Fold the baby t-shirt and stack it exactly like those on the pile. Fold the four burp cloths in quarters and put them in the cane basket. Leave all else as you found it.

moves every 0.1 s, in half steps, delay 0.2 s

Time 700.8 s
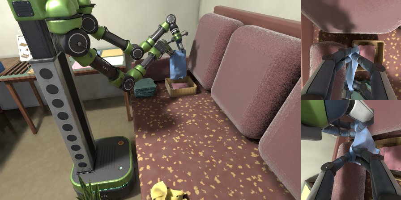C533 R535613594556556561532553421000t500496646i512513648m488512646e453621488 L555614598535593514510511401000t500510644i512497646m488496647e465606581

R510538414489504500500 L516542414495500504500
R513538384484504503500 L520542383494500507500
R516544374479506503500 L521548372493500508500
R515560379474508505500 L522566378493500510500
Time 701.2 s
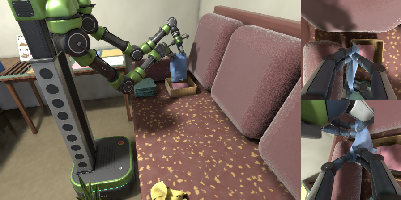C533 R536619587556558558531550419000t500496646i512513648m488512646e451625482 L556620590533594512510509401000t500510644i512497646m488496647e465609576

R517580391468508506500 L520586390492500510500
R514604410464510508500 L519610410492502512500
R511614431464510508500 L516618429492502512500
R504588456472508506500 L509592456493500510500
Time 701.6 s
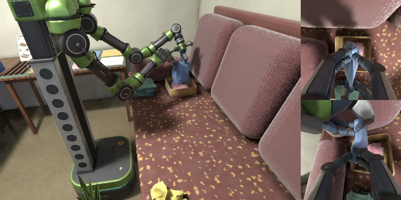C533 R539629568557568547527539412000t500496645i512513648m488512646e449629475 L560631571527596508509506401000t500510644i512497646m488496647e465611568

R502550475 L505552476
hold
hold
hold
